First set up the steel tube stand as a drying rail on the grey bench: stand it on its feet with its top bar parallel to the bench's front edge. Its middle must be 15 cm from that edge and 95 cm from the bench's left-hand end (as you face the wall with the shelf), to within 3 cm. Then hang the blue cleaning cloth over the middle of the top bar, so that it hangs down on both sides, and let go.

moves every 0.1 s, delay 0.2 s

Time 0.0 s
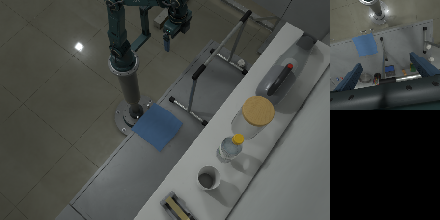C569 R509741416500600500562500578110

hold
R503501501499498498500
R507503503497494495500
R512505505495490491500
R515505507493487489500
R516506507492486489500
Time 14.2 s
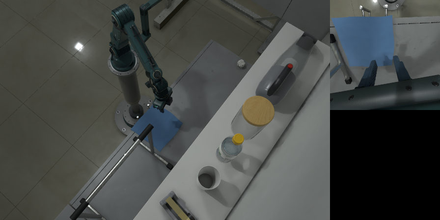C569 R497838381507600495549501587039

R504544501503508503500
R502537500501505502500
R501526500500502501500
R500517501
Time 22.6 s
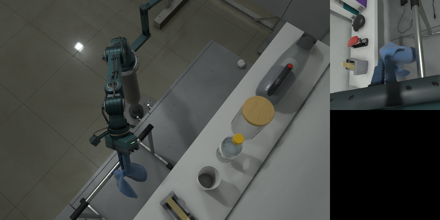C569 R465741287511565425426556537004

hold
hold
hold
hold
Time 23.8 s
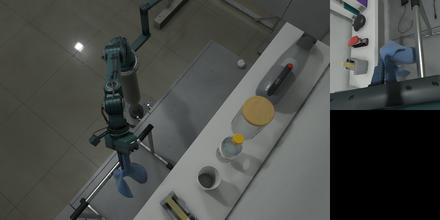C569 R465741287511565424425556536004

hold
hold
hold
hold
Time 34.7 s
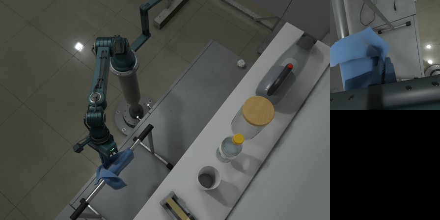C569 R441774299501588452422531554004

hold
R500500500501500500518
hold
hold
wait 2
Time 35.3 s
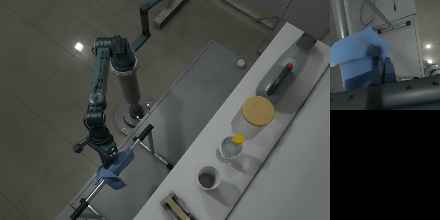C569 R441774299501588452422530554004

hold
hold
hold
R500498501
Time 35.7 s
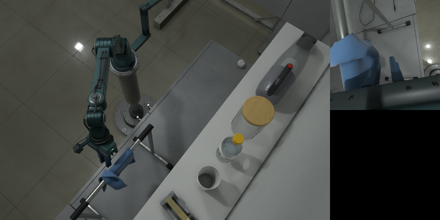C569 R441774299501588453422530555022

R500493504
R499486508500500501540
R496477515500500501540
R492472521500500501540
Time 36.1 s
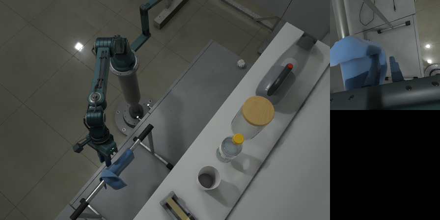C569 R441773300501588453422530555022

R487473524500501501540
R486479522500501501529
R489485517
R494492510
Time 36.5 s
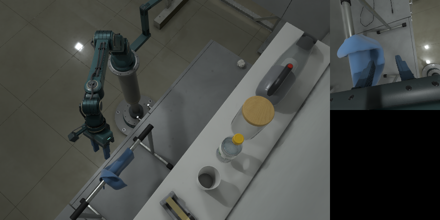C569 R438763308499588452422529555059

R497497504
hold
hold
hold
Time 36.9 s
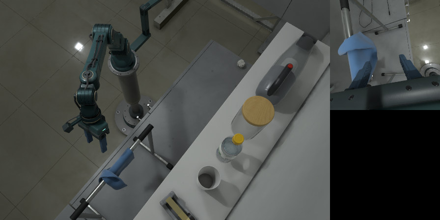C569 R435759313499588452422529555066

hold
hold
hold
hold
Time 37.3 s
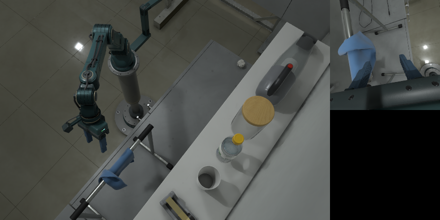C569 R435758313499588453422529555066

hold
hold
hold
hold
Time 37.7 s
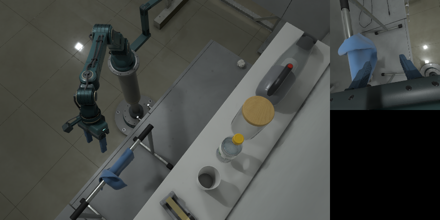C569 R435758313499588453422529555066

hold
hold
hold
hold
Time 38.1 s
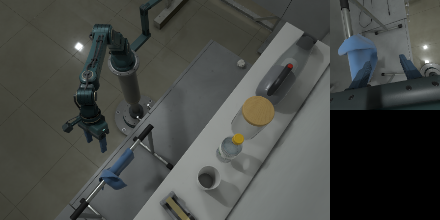C569 R435758313499588453422529555066

hold
hold
hold
hold
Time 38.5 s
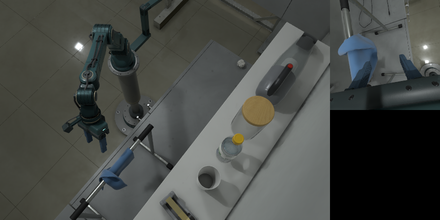C569 R435758313499588453422529555066

hold
hold
hold
hold
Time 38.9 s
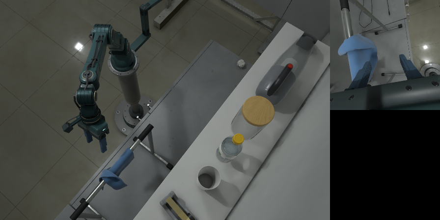C569 R435758313499588453422529555066

done
